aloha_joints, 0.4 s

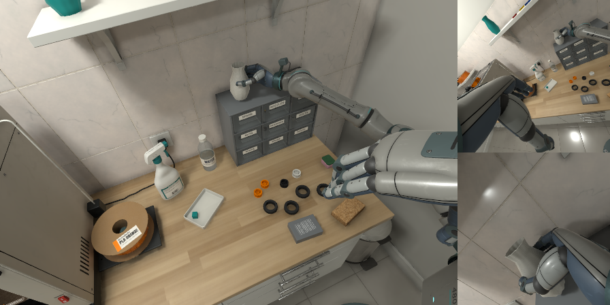R joints 113 40 79 34 -73 -26 89, 831 -415 394, 83 54 -13, 54 -84 0, 56, tips 15 10 122, 21 78 123, 4 83 123, -12 84 119, -28 89 104. L joints 163 11 85 38 5 -153 88, 360 67 596, 0 0 -100, -97 24 0, 93, tips 15 10 122, 21 -103 119, 4 -105 123, -13 -106 119, -28 -102 98. Torso joints 665. Camera 422 270 861, 41 -55 -73, -86 -49 -12
[2.851, 0.192, 1.481, 0.671, 0.081, -2.671, 1.544, 1.00, 0.015, 0.010, 0.122, 0.021, -0.103, 0.119, 0.004, -0.105, 0.123, -0.013, -0.106, 0.119, -0.028, -0.102, 0.098, 1.965, 0.690, 1.386, 0.601, -1.277, -0.457, 1.547, 0.60, 0.015, 0.010, 0.122, 0.021, 0.078, 0.123, 0.004, 0.083, 0.123, -0.012, 0.084, 0.119, -0.028, 0.089, 0.104, 0.665]

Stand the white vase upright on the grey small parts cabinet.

[2.851, 0.192, 1.481, 0.671, 0.081, -2.671, 1.544, 1.00, 0.015, 0.010, 0.122, 0.021, -0.103, 0.119, 0.004, -0.105, 0.123, -0.013, -0.106, 0.119, -0.028, -0.102, 0.098, 1.964, 0.702, 1.370, 0.625, -1.291, -0.441, 1.566, 0.44, 0.014, 0.027, 0.120, 0.021, 0.070, 0.122, 0.004, 0.076, 0.122, -0.012, 0.081, 0.119, -0.028, 0.089, 0.104, 0.665]
